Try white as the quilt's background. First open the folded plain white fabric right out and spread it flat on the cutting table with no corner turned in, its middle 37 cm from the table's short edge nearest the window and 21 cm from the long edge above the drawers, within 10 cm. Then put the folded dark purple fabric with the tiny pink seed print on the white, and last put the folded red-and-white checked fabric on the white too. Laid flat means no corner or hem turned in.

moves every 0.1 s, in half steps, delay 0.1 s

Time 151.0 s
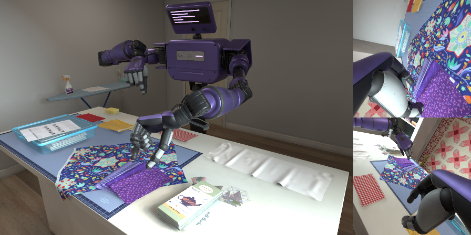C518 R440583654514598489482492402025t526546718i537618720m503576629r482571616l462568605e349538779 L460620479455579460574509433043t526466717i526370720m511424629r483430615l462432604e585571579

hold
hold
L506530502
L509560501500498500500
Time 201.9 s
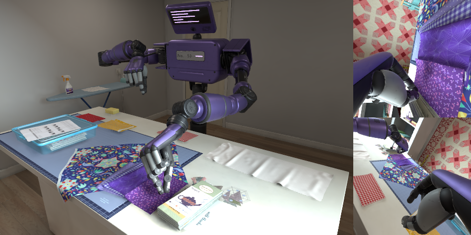C518 R440583655514598489482492402025t526546718i537618720m502576629r482570616l462568605e349538780 L483633446519581444591507540000t524428718i529409720m511421609r482425598l461427589e592580580

Lt502498500i500500499m500502511r500503510l502503509
L502496504500502500500t501499499i499495501m500501509r500501504l500501503
L500498507497514501500t501505499i498489502m500501507r500501503l500500503
Rr501500500 L502496511494528498500t502514499i498477501m500500506r500500504l501502504
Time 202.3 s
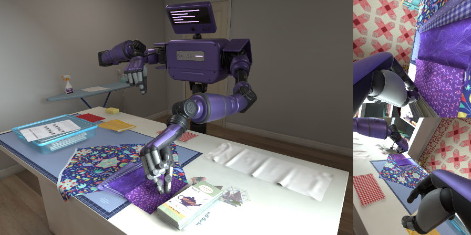C518 R440583655514598489482492402025t526546718i537618720m502576629r482570616l462568605e349538780 L483633446519580444591507540000t525432719i529410720m511424622r483428607l462430597e592580580

L503496514494536498500t502523500i498470501m500500506r500499506l501501507
L502496511496536499500t500523500i498476499r500500504l501501504
L501496510496534499500i499485499r500500503l501500503
Rr499500499 L502496511496534499500i499495499r500501502
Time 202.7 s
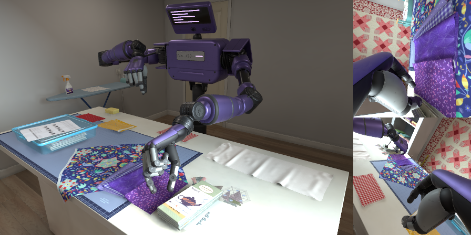C518 R440583655514598489482492402025t526546718i537618720m503576629r483570616l463568604e349538780 L482633448506577436598506517024t526453718i527382721m511424629r483428613l462432603e601582580

L504496512497536501500r500501502
L503496509497534501500t501500500r500501502
L505496508497534501500
L502496508497534498500t500499500
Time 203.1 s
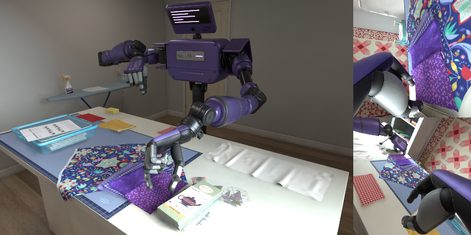C518 R440583655514598489482492402025t526546718i537618720m502576629r482570616l462568604e349538780 L481632450490573433599505490033t526459718i526377720m511424630r483429615l463432604e606582580

L503496507497534498500
L501498506497530498500
L501504506498520499500
L500512507
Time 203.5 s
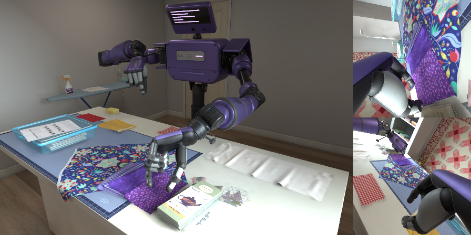C518 R440583655514598489482492402025t526546718i537618720m502576629r482570616l462568604e349538780 L480632451473571434593502464032t526459718i526377720m511424630r483429616l463432604e603581579

L498514506
L502512504500498500500
hold
hold
